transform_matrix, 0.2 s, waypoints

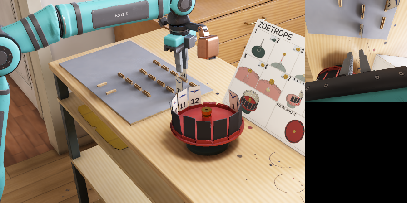R 780 10 149, 0 -1 -100, 88 47 0, 16. Camera 178 -1332 888, 30 81 -51, 92 -39 -8
matrix: -0.466 0.885 -0.001 0.780 0.885 0.466 -0.005 0.010 -0.004 -0.003 -1.000 0.149; gripper: 0.016

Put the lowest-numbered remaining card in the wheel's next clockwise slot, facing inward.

matrix: -0.200 0.980 0.003 0.787 0.980 0.200 0.002 0.052 0.001 0.003 -1.000 0.121
